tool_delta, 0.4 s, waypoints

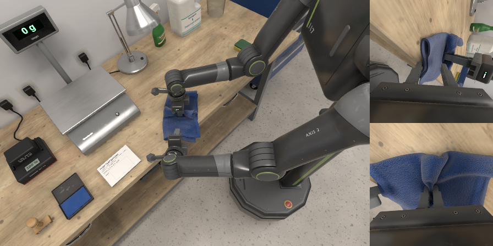R -84 816 546, 0 100 0, 2 0 100, 7. L -91 810 423, 1 56 83, 2 -83 56, 44. Camera 1743, -7 85 51, 100 8 0

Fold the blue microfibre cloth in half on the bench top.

R502499503500500500497 L500490496500499498502
